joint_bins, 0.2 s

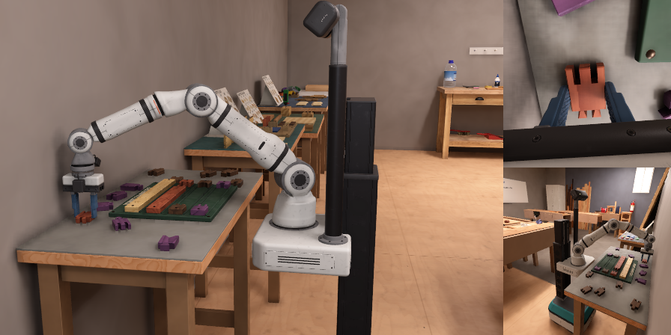R joints -25 45 68 0 67 110, 663 279 20, 0 0 -100, -100 -9 0, 43. Torso joints 388. Base. Camera -129 1768 505, 18 -96 -21, -98 -18 0

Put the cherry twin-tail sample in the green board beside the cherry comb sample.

128 122 123 128 139 124 79 128 128 128 128
